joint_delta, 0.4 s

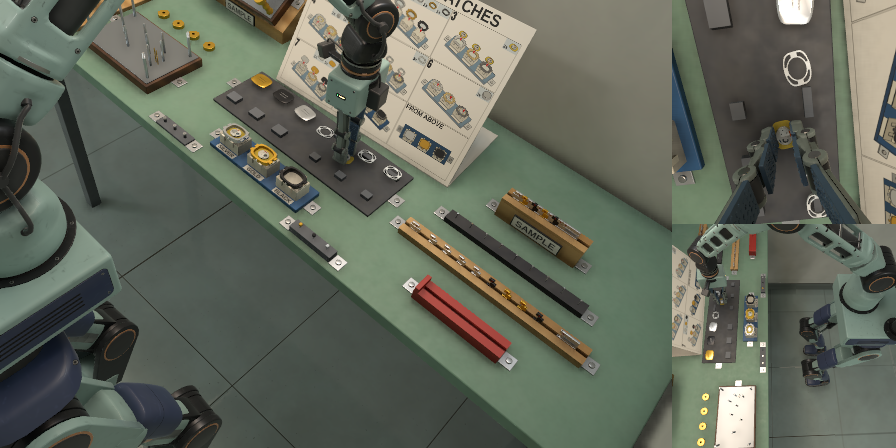R joints -3 49 -17 90 19 44 -120, 575 -79 848, 0 1 -100, 99 14 0, 17. Torso joints 370. Base. Camera -71 -538 1616, 51 36 -78, 67 -73 11

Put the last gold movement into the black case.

R493453492526490514513496 B500500500
